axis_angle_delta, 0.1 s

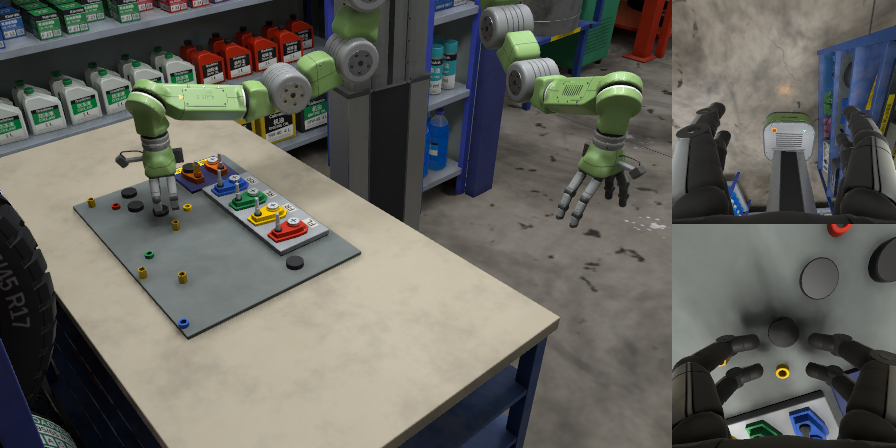R 28 -688 32, 0 0 -100, -96 27 0, 47, tips 18 -32 131, 18 32 130, -18 32 131, -18 -31 131. L 601 57 76, 0 0 -100, 0 -100 0, 126, tips 18 74 147, 18 -74 147, -18 -74 147, -18 74 147. Base. Camera 1335 -1005 826, -72 42 -55, 51 86 -1

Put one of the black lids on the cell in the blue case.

right position: 0.0 0.0 -0.4; gripper: 4.7; thumb: 0.0 0.0 0.0; index: 0.0 0.0 0.0; middle: 0.0 0.0 0.0; ring: 0.0 0.0 0.0
left position: 0.0 0.0 0.0; rotation: -0.64 -0.76 0.01 0.1
base: 0.0 0.0 0.0
